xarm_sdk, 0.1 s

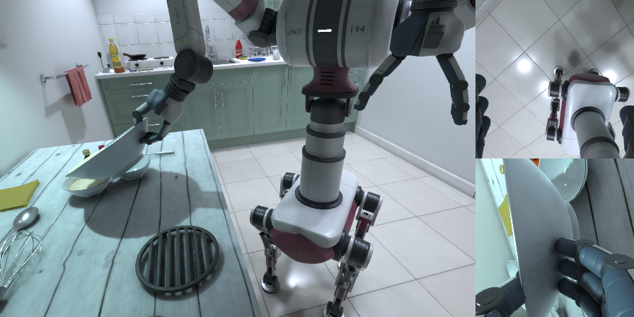R 547 -371 965, 32 -62 -72, -34 63 -70, 4, tips 0 -11 144, 23 9 146, 0 11 147, -23 8 146. L 427 222 1074, 0 0 -100, 0 -100 0, 126, tips 0 76 145, 23 -74 147, 0 -74 147, -23 -74 147. Camera 959 205 1210, -74 -49 -45, -53 85 -5
right.set_servo_cartesian([547.1, -370.6, 965.4, -135.9, -0.4, -151.8])
right.set_gripper_position(29)
right.move_thumb(0.0, -11.1, 144.4)
right.move_index(23.0, 9.1, 146.1)
right.move_middle(0.0, 10.8, 146.7)
right.move_ring(-23.0, 8.4, 146.0)
left.set_servo_cartesian([427.4, 222.0, 1074.1, -180.0, 0.0, 0.1])
left.set_gripper_position(850)
left.move_thumb(0.0, 75.7, 144.9)
left.move_index(23.0, -74.1, 146.5)
left.move_middle(0.0, -74.1, 146.5)
left.move_ring(-23.0, -74.1, 146.5)

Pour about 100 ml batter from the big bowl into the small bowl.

right.set_servo_cartesian([545.3, -369.8, 970.8, -132.8, -0.6, -152.0])
right.set_gripper_position(0)
right.move_thumb(0.0, 11.8, 130.9)
right.move_index(23.0, -5.8, 139.9)
right.move_middle(0.0, -6.0, 139.4)
right.move_ring(-23.0, -6.5, 139.7)
left.set_servo_cartesian([426.4, 222.7, 1074.5, -180.0, -0.1, 0.1])
